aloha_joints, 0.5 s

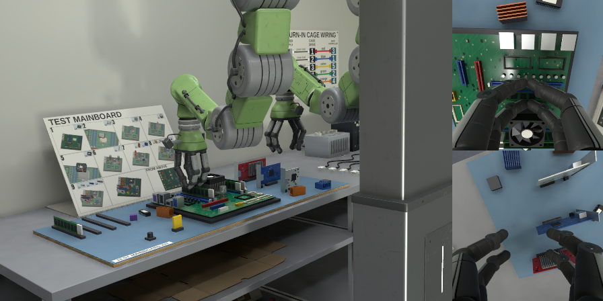R joints 18 1 39 75 113 156 19, 490 -334 981, 0 0 -100, 26 97 0, 56, tips 19 -36 146, 18 36 147, -18 36 147, -18 -36 147. L joints -20 11 22 76 127 139 -33, 510 44 932, 1 0 -100, 100 1 1, 0, tips 19 6 147, 18 -8 147, -18 -7 146, -18 6 147. Torso joints 818. Base. Camera -613 968 1258, 72 -68 -16, -69 -72 -4
[-0.342, 0.188, 0.384, 1.335, 2.209, 2.430, -0.577, 0.00, 0.019, 0.006, 0.147, 0.018, -0.008, 0.147, -0.018, -0.007, 0.146, -0.018, 0.006, 0.147, 0.323, 0.025, 0.685, 1.312, 1.978, 2.721, 0.340, 0.44, 0.019, -0.036, 0.146, 0.018, 0.036, 0.147, -0.018, 0.036, 0.147, -0.018, -0.036, 0.147, 0.818, 0.000, 0.000, 0.000]

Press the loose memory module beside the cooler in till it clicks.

[-0.338, 0.195, 0.349, 1.324, 2.246, 2.381, -0.545, 0.00, 0.019, 0.001, 0.145, 0.018, -0.002, 0.145, -0.018, -0.001, 0.144, -0.018, 0.001, 0.145, 0.320, 0.035, 0.680, 1.303, 1.978, 2.720, 0.343, 0.44, 0.019, -0.036, 0.146, 0.018, 0.036, 0.147, -0.018, 0.036, 0.147, -0.018, -0.036, 0.147, 0.817, 0.000, 0.000, 0.000]
